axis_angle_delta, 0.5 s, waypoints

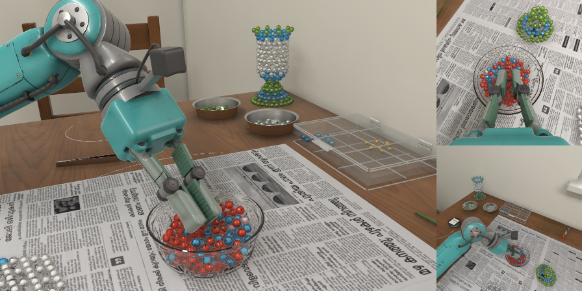R 858 -326 49, 31 -66 -68, -91 -42 0, 9. Camera 756 -684 270, 31 87 -38, 94 -34 -4

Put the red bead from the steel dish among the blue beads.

position: 0.0 0.0 0.1; gripper: 1.8
